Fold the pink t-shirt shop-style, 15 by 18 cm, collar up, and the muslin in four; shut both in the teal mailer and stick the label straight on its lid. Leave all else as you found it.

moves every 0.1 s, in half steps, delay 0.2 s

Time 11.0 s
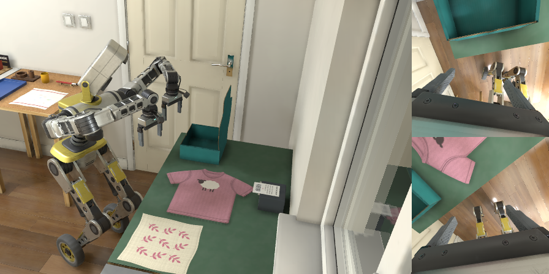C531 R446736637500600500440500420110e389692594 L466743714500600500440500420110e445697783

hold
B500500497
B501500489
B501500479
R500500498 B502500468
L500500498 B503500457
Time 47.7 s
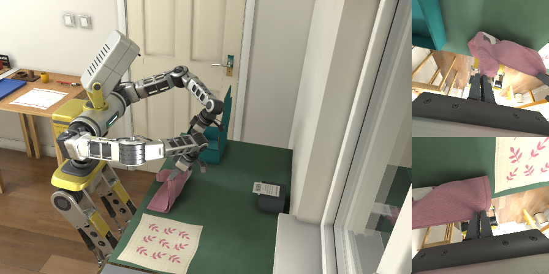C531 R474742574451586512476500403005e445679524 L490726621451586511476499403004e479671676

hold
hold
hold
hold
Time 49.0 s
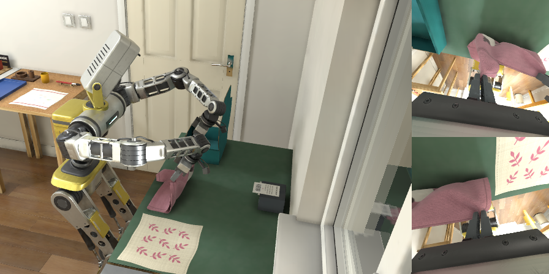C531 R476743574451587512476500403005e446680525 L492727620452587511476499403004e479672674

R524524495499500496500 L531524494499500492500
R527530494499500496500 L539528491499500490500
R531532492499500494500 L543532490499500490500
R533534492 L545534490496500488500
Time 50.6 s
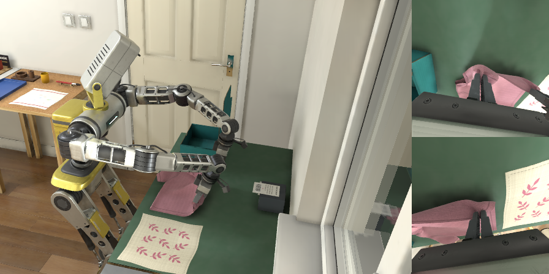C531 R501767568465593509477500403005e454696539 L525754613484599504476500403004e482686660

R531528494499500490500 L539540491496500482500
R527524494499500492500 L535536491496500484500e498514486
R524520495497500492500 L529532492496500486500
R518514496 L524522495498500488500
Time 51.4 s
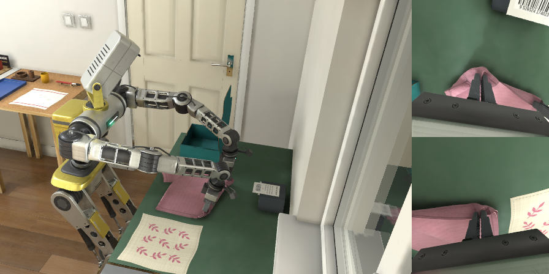C531 R511776565475597506476500403005e456705549 L538768609505600499476500403004e482694655

hold
hold
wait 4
R500496500500500498500 L498494502
R500494500 L494486503
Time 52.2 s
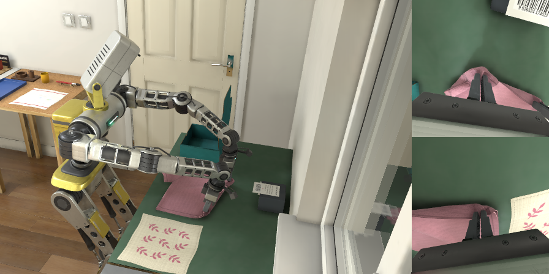C531 R511776566475597506476500403005e456705550 L538768609505600499476500403004e482694655

R500490500497500496500 L488476504
R500488500497502494500 L482470504500502500500
R498486498497502492500 L477468507
R496488501499502490500 L471470508498502500500
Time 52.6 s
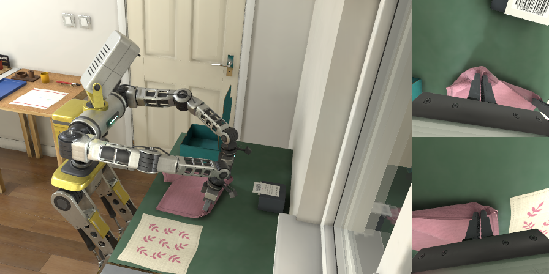C531 R511774566477597505476500403005e456703547 L537764610505600499476500403004e482691657

R494490501499502490500e494466467 L467478508
R492492501497502492500e493472475 L465486509500502502500
R490494501497502492500e491474475 L459492511
R488496504499502492500e490480473 L455494512500502502500
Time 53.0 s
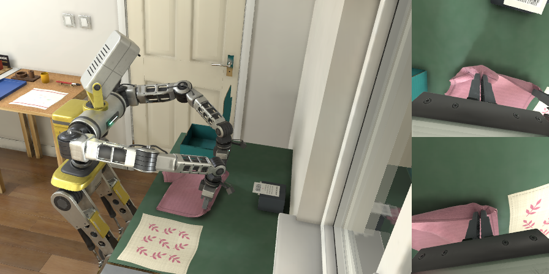C531 R510772566484599504475500403005e454697540 L530758612506600498475500403004e482685665

R486498502499502490500 L455496512500502502500
R486500504497500492500 L455500512501502504500
R488500504497500492500 L457504512e495482521
R488504504499502492500 L459512511501502504500
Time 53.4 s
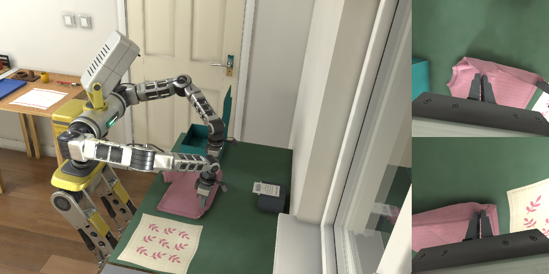C531 R507771566490600502473500404005e452692534 L521757614504600499473500404004e481680672

R488508502499502492500 L461520509
R490510503499502494500 L463528509503502504500
R490512503499502494500 L465532511503502504495
R490512503499502494500 L467532508501500504500
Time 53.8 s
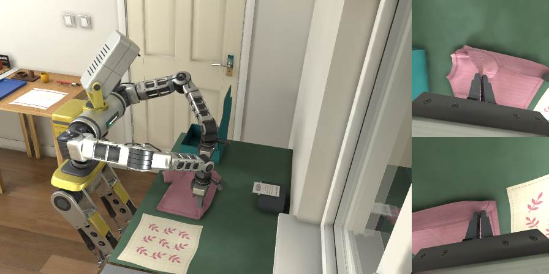C531 R505772567496600501473500404005e451690531 L512760616502600499472500404004e481678676

R490512503497500496500 L471534506
R490512503 L475534507
R492514503 L477536507
R492514501 L478538505500502500500
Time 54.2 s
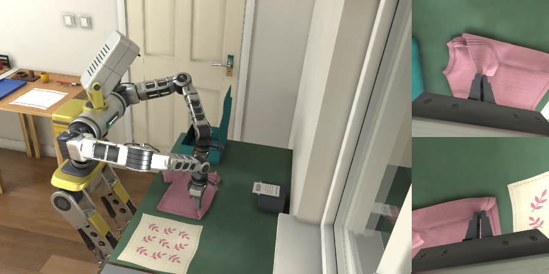C531 R503775568500600500472500404005e450689529 L505768618500600500472500404003e481680678

R494514501 L482538504e504528503
R496514501 L486534504e503526508
R496510503 L490526503e503520504
R498506502 L494518501
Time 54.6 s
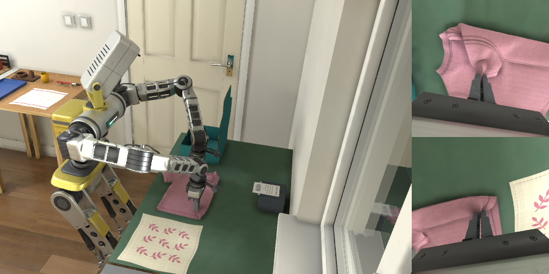C531 R501778568499600500472500404005e450690529 L501776619500600500471500404003e482684679

hold
R500502500
L500500500
hold
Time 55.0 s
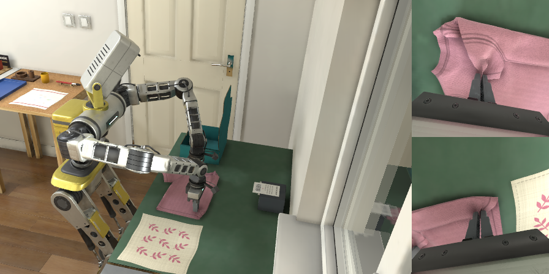C531 R501779568499600500472500404005e450691529 L500779620500600500471500404003e482687679

R500500500500500500505 L500500500500500500510
R500502500 L500502500500500500507
R502502500500500500511 L500504500500500500512
R502504500 L500504498
R500504500500500500510 L500504498500500500511
